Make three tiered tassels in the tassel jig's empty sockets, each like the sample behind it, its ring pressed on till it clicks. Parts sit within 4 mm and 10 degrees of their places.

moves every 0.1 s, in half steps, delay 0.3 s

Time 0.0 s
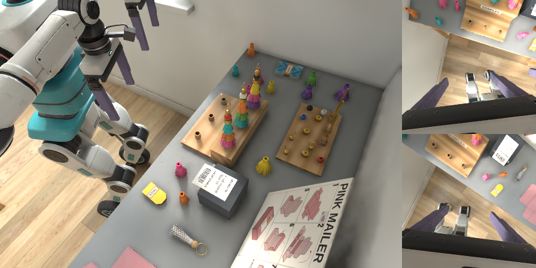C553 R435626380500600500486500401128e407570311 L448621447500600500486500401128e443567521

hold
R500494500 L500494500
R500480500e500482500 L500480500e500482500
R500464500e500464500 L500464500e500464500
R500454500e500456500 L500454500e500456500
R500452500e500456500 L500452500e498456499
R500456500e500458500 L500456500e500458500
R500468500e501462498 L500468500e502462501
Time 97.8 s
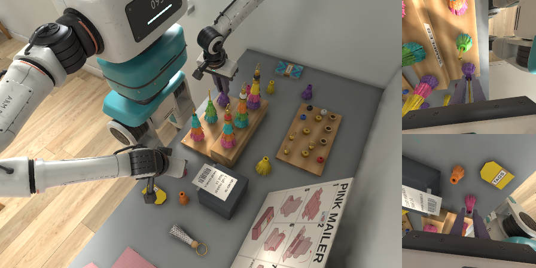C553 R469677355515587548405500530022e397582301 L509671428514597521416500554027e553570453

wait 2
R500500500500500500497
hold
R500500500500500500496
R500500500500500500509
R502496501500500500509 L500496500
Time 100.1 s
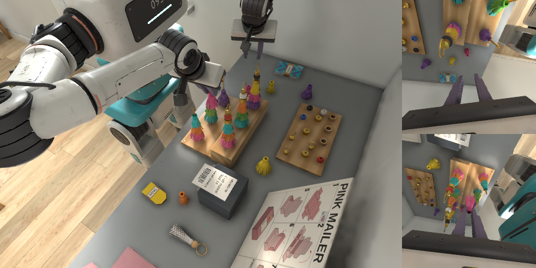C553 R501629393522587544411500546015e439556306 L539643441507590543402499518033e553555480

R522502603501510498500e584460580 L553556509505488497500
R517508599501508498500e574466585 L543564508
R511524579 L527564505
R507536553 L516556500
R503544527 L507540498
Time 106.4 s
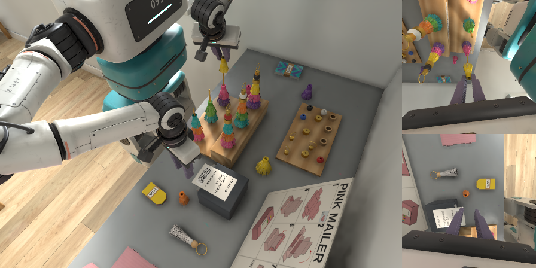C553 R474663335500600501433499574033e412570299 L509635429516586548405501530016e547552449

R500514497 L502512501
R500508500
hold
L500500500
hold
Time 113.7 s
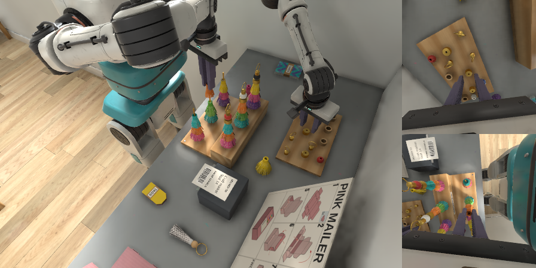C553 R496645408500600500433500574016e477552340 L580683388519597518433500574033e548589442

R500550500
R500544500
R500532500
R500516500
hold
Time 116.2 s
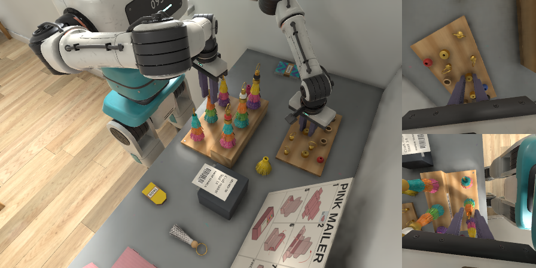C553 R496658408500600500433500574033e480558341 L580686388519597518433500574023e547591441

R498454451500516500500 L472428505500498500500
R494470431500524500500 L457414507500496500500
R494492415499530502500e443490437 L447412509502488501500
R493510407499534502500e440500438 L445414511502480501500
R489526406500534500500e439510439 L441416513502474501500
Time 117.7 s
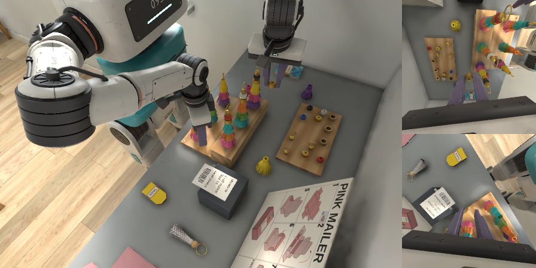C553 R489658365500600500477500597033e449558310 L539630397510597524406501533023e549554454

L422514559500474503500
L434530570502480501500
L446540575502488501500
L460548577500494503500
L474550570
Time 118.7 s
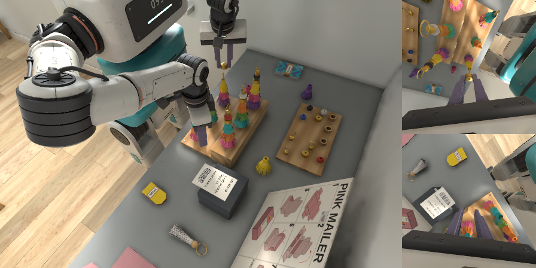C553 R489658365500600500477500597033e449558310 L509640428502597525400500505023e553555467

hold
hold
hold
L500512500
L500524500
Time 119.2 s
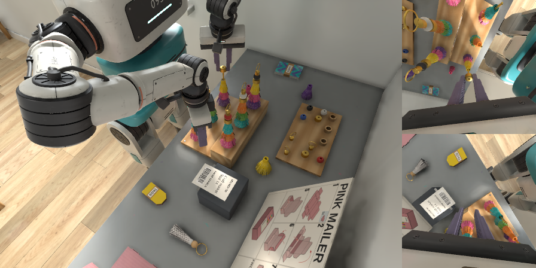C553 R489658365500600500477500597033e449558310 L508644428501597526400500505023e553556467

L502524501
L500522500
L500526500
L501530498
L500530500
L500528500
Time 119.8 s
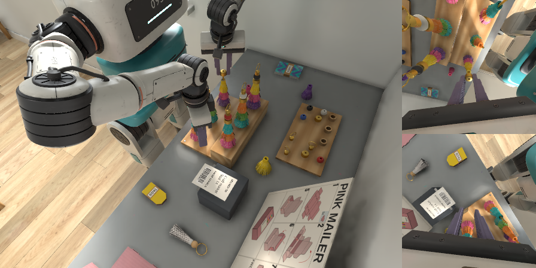C553 R489658365500600500477500597033e449558310 L509649428501597526400500505023e554560465

L500516500
L500504500
hold
hold
L500500500500500500510
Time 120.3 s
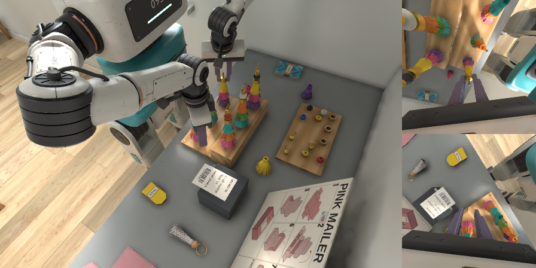C553 R489658365500600500477500597033e449558310 L509656428501597526400500505023e554563463

hold
hold
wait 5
R520490483 L503472500
R544480464501498498500 L510442498
R569474454501496493500 L528424495e493454536
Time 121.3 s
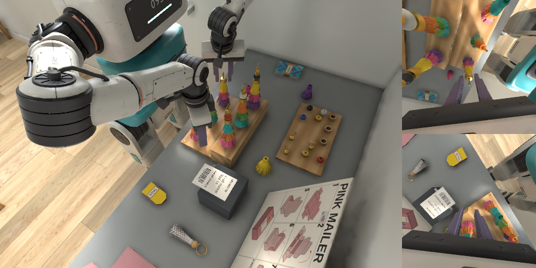C553 R489658365500600500477500597033e449558310 L509656428501597526400500505033e554563464

R586474453503494487500 L548416494
R599480456504492483500 L563418491497500500500
R605488464506490478500 L574426488494500500500
R609498478506490478500e522518506 L584436483492500501500
R613506492507490477500e536524513 L589448477489500501500
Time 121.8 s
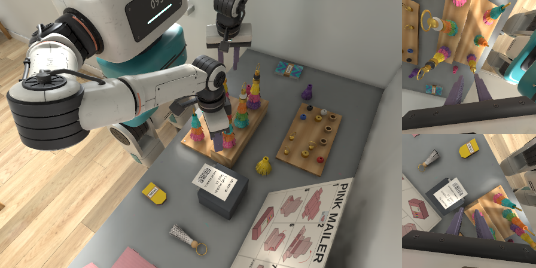C553 R505652354507600502473500596033e446559308 L516638427501597525400500505033e553553475

R612516505507490477500e538528514 L594466471490500499500
R610524513507490477500 L597486465490500499500
R606530521507490477500 L593514459490500499500e507518495
R606534528508490478500 L591538459489500498500e509524489
R602536535510490477500 L585556460489500498500e510532488
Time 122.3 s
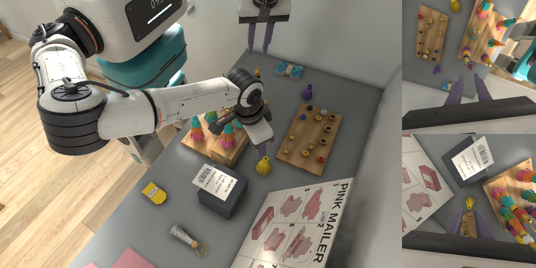C553 R535654351525596510464500593033e456566312 L541624421500599516400499505033e553553484

R598540540508490478500 L581568462489500498500e512540484
R591544542507492482500 L575576465489500498500e510540482
R579548540505496488500 L571580467489500498500
R558544531 L566580470491500498500
R534536522 L559578474494500498500
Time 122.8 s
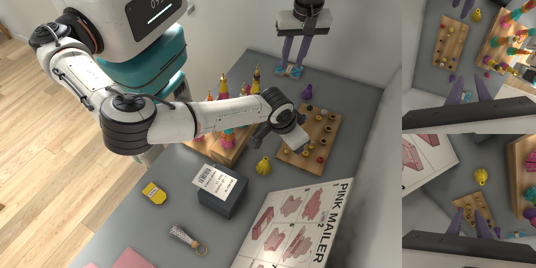C553 R563663359541589521455500589033e470582322 L564636410499600506400499505033e555562480

R515526510 L541566483
R505518504 L523548488
L511526494498500499500
hold
hold
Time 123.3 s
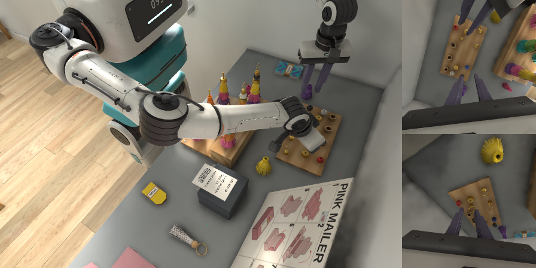C553 R574673364544587523454500589033e476590330 L580656404499600501400499504033e557573473

R500500500 L498500499
hold
hold
R500516500
R499532502
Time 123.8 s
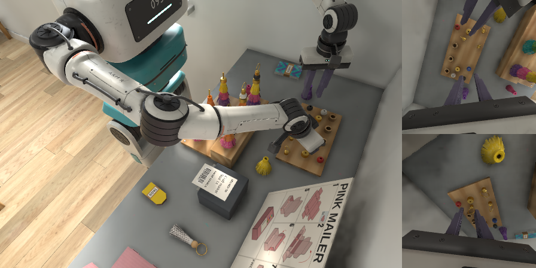C553 R574674365544587523454500589033e476590330 L580658404500600500400500505033e557574473

R500542503
R502544501
R500538500
R500526500
R500512500
hold
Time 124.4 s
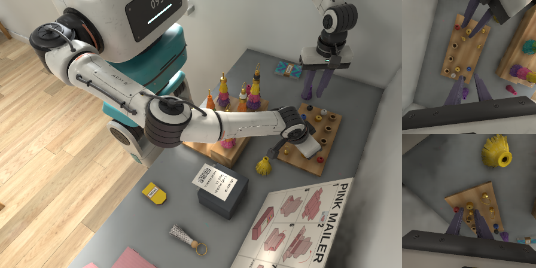C553 R574683365544587523454500589033e477597334 L580658404500600500400500505033e557574473

hold
hold
R498500499500500500488
hold
hold
hold
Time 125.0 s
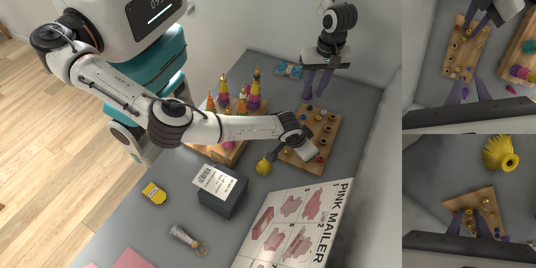C553 R574686365544587523454500589033e477598334 L580658404500600500400500505033e557574473

hold
hold
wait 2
R497474503 L505510507503500500500
R492444509 L510522516508500499500
R479422519 L516528527514500499500
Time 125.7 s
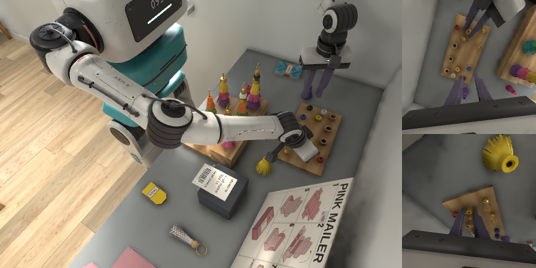C553 R574686365544587523454500589023e477598334 L580658404500600500400500505033e557574473

R462412528502496501500 L525530535520500499500e497506473
R453408536502488501500 L530534539523500498500
R449410543500480500500e478436470 L528534535523500498500e499510480
R445414548500472500500 L520534525520500499500
R443418551502468501500 L514530512514500499500
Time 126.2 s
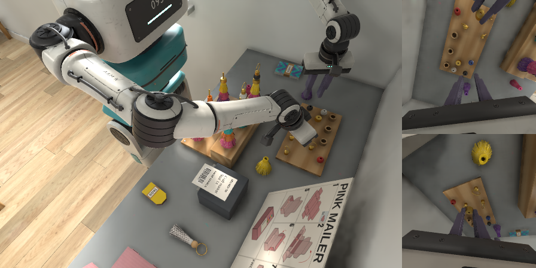C553 R567665371544586524451500587023e472583325 L586665411501599515400500505033e556577467

R439422553500468503500 L506526502508500499500
R437420557500468503500 L502520501
R435424560502468501500 L502516501
R431432562502466501500 L502510501
R427444563502466501500 L498504499
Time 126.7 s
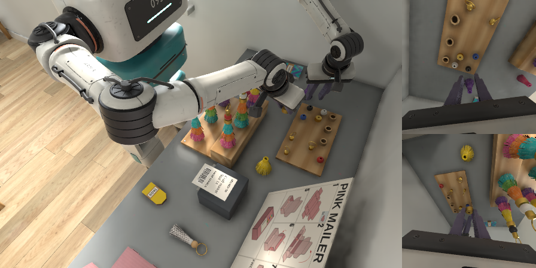C553 R551642385535587535429501571023e466570319 L589673415501597526400500505033e555582459

R420458565502468501500e492474501
R411478560500468500500 L500500500
R403498551500468500500
R399516537502472501500
R396530526502478501500
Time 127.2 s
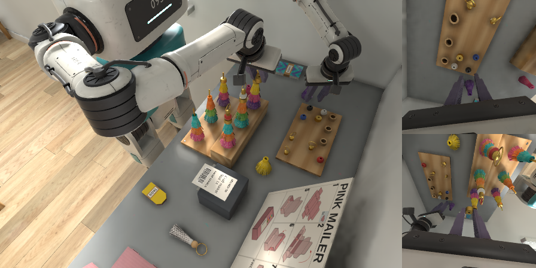C553 R529629402523587544411501546023e462563317 L589675415501597526400500505033e555583459

R399538516500488503500
R409540511
R432538505502498501500
R459534502e488510490
R482526500
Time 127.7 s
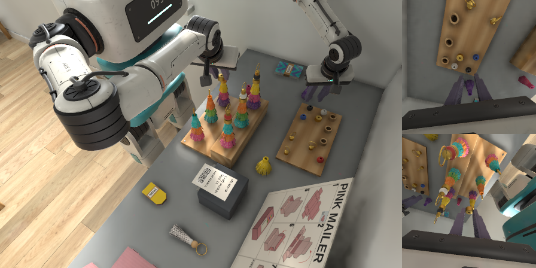C553 R502637409516587547405500531023e456565312 L589674415501597526400500505033e555583459

R494518500
R500510500
hold
hold
R500500500
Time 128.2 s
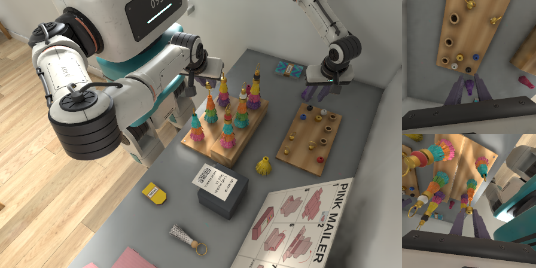C553 R496643409515586548405500530023e454567310 L589675415501597526400500505033e555583459

R500502500 L500502500
R500514500 L500514500
R499526502 L500530500
R500526500 L501542498
R500520500 L501546498
R500524500 L500536500
R500530500 L500524500
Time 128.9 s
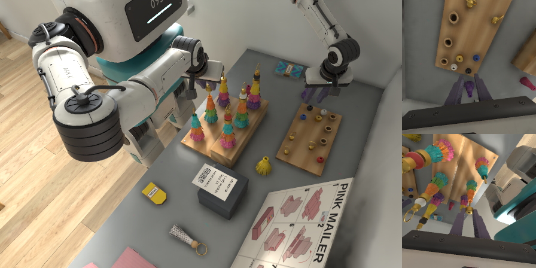C553 R496647409515587548405500530023e455570311 L589679415501597526400500504033e554587458

R500532500 L500512500
R500528500 L500504500
R500516500
hold
hold
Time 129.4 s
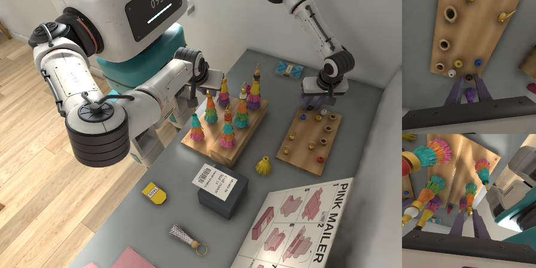C553 R496654409515586548405500530023e456575311 L589686415501597526400500505033e553590456

hold
R500500500500500500510 L500500500500500500487
Re502492501
hold
hold
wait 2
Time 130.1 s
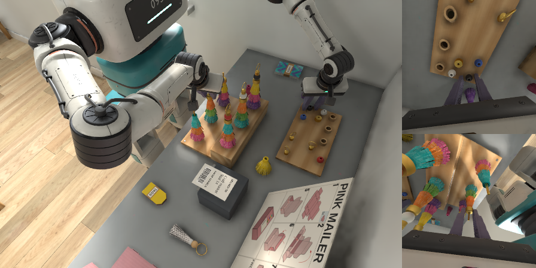C553 R496656409515586548405500530031e457574311 L589686415501597526400500505033e553591456

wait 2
R497484492 L485478505e508472512
R494468479497500500500 L468452509e514450533
R490458457493500502500 L453432515
R487456439489500504500 L443422517
R485460426485500505500 L439416519
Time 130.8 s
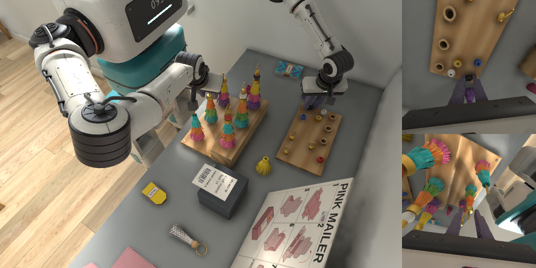C553 R496653408515587548405500530033e454571310 L587683415501597526400500505021e555585460

R486468419483500507500 L436416519
R491476413483500507500 L435420520
R496484410482500506500 L432422520e495450536
R502494409482500506500 L426426521
R511502411482500506500e476490495 L422432523
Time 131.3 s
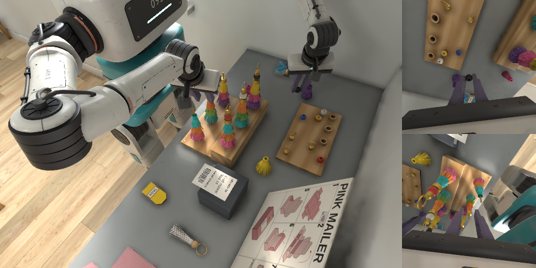C553 R492642389512592537405500531033e439563304 L571661420502597525400501505021e557571475

R524510415482500506500e494490500 L417442523
R537518421482500506500e515496505 L409452522
R548526433482500506500e536500510 L403466517
R558530445482500506500e552500516 L399478513
R568530455482500506500e566500525 L394488509
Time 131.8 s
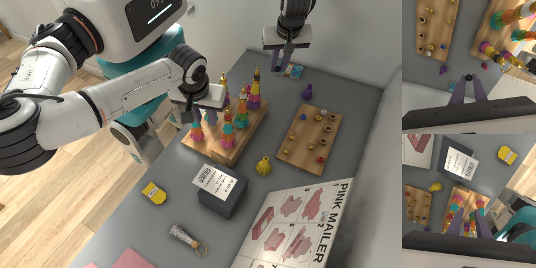C553 R496642364507597522405500530033e435562303 L549643426502597525400501505021e555560483

R577528466483500504500 L394496503
R579528476483500504500 L401504499
R580528484485500503500 L408510497
R576528492 L432514496
R569526496496500499500 L459518496
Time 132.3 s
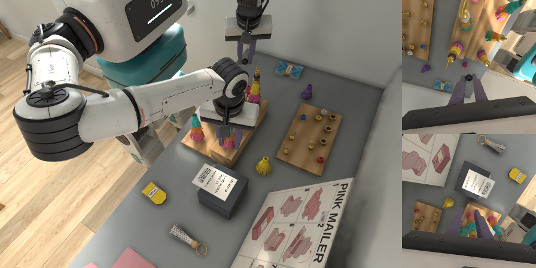C553 R514650351501600506405499530033e453563311 L522639429502597526400501505021e554556475

R554522499 L481518497
R536516502 L496516499
R517508502
R504504501 L498502499
hold
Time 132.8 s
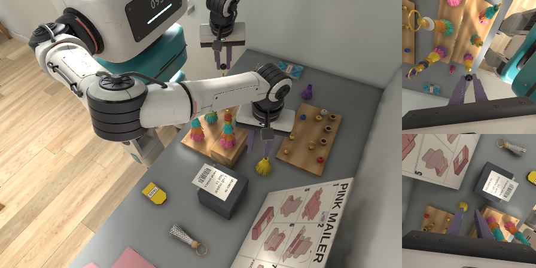C553 R531657349499600500405499530033e467569320 L509643429501597526400500505021e553557467

hold
L500506500e498496496
L500512500
L500516500
L502518501
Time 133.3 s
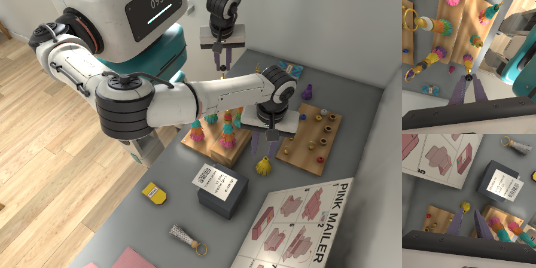C553 R532658350500600500405500530033e467569320 L509644429501597526400500505021e553557467

L502522501
L500524500
L498524499
L500522500
L501512498
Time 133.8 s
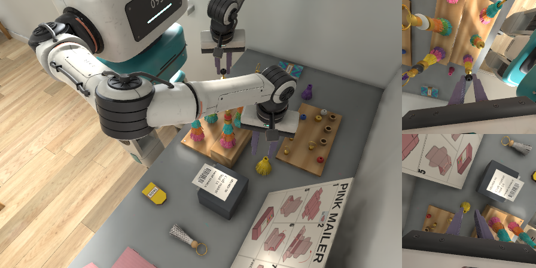C553 R532658350500600500405500530033e467569320 L509649429501597526400500505021e554560466

L500504500
hold
hold
L500500500500500500512
hold
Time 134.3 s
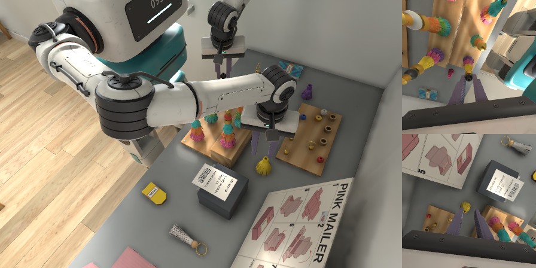C553 R532658350500600500405500530033e467569320 L509653429501597526400500505021e554562465

hold
hold
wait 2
R515500513503504500500 L506472500
R532502525504508498500 L515444497
R539504531510514495500 L535426496
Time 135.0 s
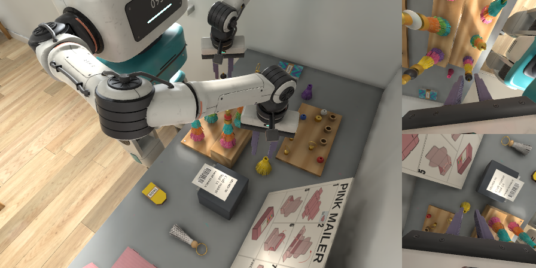C553 R532658350500600500405500530033e467569320 L509653429501597526400500505033e554562465

R541504535515520495500 L554420496
R541504535517522493500 L570424492500500500500e492470549
R545502536516522490500 L581434488498500499500e493476547
R545502536518524489500 L588446484496500499500e496488541
R545504536518524489500 L595458479492500501500e497496534
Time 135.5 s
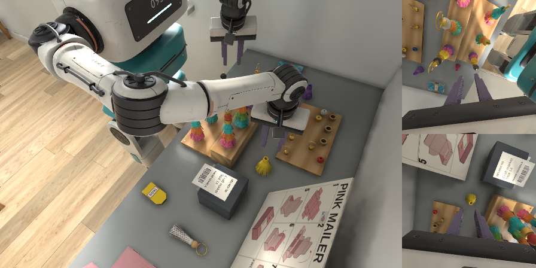C553 R543659358505599510410500544033e472573324 L520633427501597525400500505033e553554476

R542510537516524488500 L600474473490500499500
R541514538516524488500 L601492469489500498500
R537518540516524488500 L601510466489500498500
R535520539515524486500e502514504 L603522467489500498500
R534524537513524485500e500512503 L601530469489502498500
